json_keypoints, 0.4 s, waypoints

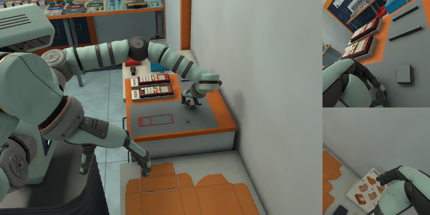R 364 -376 1307, 0 0 -100, 100 0 0, 81, tips 13 -10 103, 18 89 104, 3 90 105. L 563 286 924, 4 4 -100, 74 -67 0, 2, tips 15 -27 91, 16 -47 92, 6 -37 60. Base. Camera 447 -695 1666, 0 80 -60, 100 -2 -4
{"right": {"points": [363.7, -375.4, 1426.8, 313.8, -376.0, 1306.7, 414.4, -375.7, 1307.0], "thumb": [12.6, -10.3, 103.3], "index": [17.8, 89.0, 104.3], "middle": [3.4, 89.6, 105.3]}, "left": {"points": [559.1, 280.7, 1044.2, 571.6, 278.4, 924.4, 554.9, 293.4, 924.4], "thumb": [14.5, -26.6, 90.6], "index": [15.6, -46.7, 92.1], "middle": [5.6, -36.7, 60.0]}, "base": [0.0, 0.0, 0.000]}

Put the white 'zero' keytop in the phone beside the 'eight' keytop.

{"right": {"points": [363.9, -375.5, 1426.8, 314.0, -376.1, 1306.6, 414.6, -375.8, 1306.9]}, "left": {"points": [541.9, 288.7, 1062.4, 553.9, 288.2, 942.5, 538.1, 300.5, 942.6], "thumb": [15.4, -30.3, 89.7], "index": [16.3, -43.0, 90.8], "middle": [5.5, -36.6, 58.3]}, "base": [0.0, -0.2, 0.000]}
